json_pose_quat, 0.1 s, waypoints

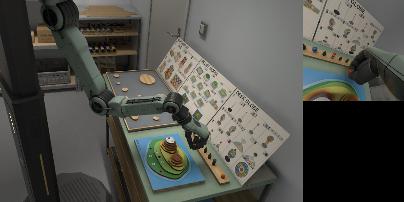R 445 -517 107, 0 -1 -100, 76 -65 1, 0, tips 20 45 148, 31 73 151, 8 54 146, -14 50 68. Base. Camera -315 -1066 904, 55 64 -54, 79 -61 8
{"arm": {"position": [0.445, -0.517, 0.107], "rotation": [0.006, 0.910, 0.416, 0.000], "gripper": 0.000, "thumb": [0.020, 0.045, 0.148], "index": [0.031, 0.073, 0.151], "middle": [0.008, 0.054, 0.146], "ring": [-0.014, 0.050, 0.068]}, "base": [0.000, 0.000, 0.000]}

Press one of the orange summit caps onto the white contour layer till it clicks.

{"arm": {"position": [0.405, -0.438, 0.128], "rotation": [-0.001, 0.909, 0.417, -0.001], "thumb": [0.024, 0.064, 0.141], "index": [0.028, 0.055, 0.145], "middle": [0.007, 0.050, 0.144], "ring": [-0.014, 0.052, 0.068]}, "base": [0.000, 0.000, -0.001]}
